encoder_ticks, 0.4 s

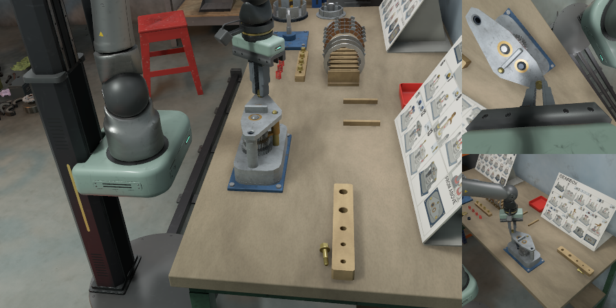R joints 61 -6 46 118 5 67 109, 389 -72 141, 0 0 -100, -81 59 0, 12. Torso joints 342. Camera 550 -1071 638, -20 81 -55, 98 18 -9
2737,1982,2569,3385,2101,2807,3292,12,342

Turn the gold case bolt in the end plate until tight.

2800,1974,2625,3386,2113,2806,3644,0,342
